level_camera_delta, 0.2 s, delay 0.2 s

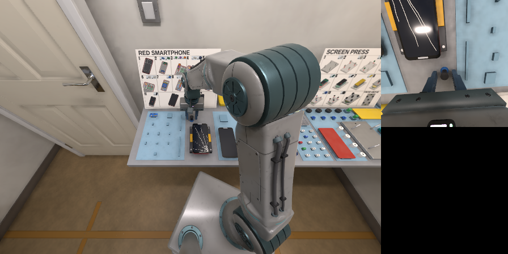R 7 528 436, 0 100 -1, -100 0 0, 36. Base. Head 26 55. Camera 553, 0 82 57, 100 0 0

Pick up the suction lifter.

R500513500501500501500 B500500500
